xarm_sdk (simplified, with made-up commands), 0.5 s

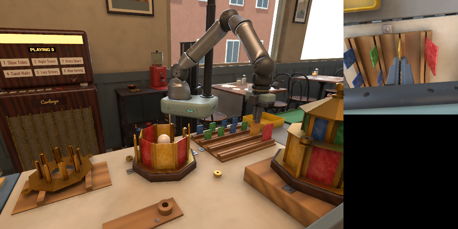R 242 467 86, 0 0 -100, 60 80 0, 2. Base. Camera 1059 485 362, -84 -45 -32, -46 89 -2
arm.set_servo_cartesian([241.6, 467.3, 86.3, -179.8, -0.1, 143.4])
arm.set_gripper_position(15)
base.move(0.0, 0.0, 0.0)

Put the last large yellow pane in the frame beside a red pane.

arm.set_servo_cartesian([242.6, 466.6, 102.3, -179.9, -0.1, 143.4])
arm.set_gripper_position(0)
